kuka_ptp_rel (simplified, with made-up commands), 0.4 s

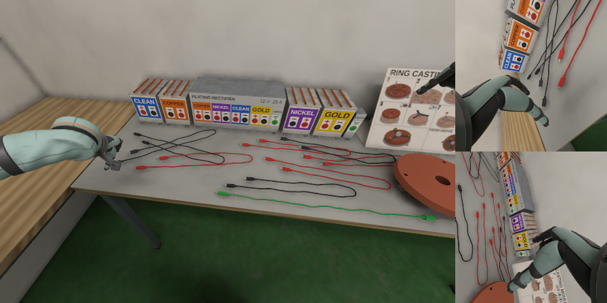R joints 113 111 -74 111 122 -86 28, 471 -409 343, 11 -27 -96, 93 36 0, 61, tips 13 -11 103, 13 89 104, 5 37 63. L joints 70 84 -63 117 72 -86 73, 542 356 109, 2 39 -92, -100 6 1, 32, tips 14 -8 105, 13 -69 93, 5 -37 62. Torso joints 188. Base. Head 0 34. Camera 184 0 508, 70 0 -72, 0 -100 0

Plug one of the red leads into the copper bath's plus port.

R: PTP_REL {A1 0.06, A2 0.08, A3 0.06, A4 0.16, A5 0.04, A6 -0.10, A7 0.12}
R: GRIP(60.5)
L: PTP_REL {A1 1.80, A2 -15.91, A3 -4.57, A4 -11.67, A5 -3.45, A6 -13.12, A7 12.41}
L: GRIP(24.7)
L: SET_thumb({thumb_x -0.2, thumb_y -10.2, thumb_z -7.2})
L: SET_index({index_x 0.7, index_y 7.1, index_z 0.1})
